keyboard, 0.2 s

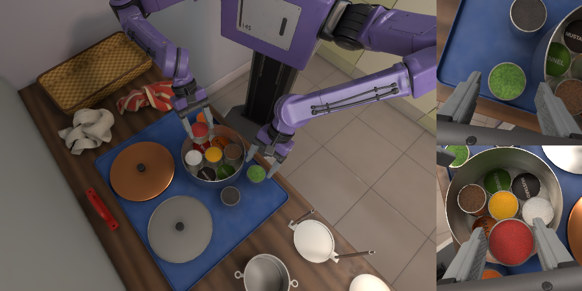R -56 634 392, 26 87 -42, -85 0 -52, 59. L 126 677 290, -27 91 -31, -75 0 66, 69. Base. Camera 774, 0 88 47, 100 0 0

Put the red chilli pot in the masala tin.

R> d1 f14 x13 L> d1 f9
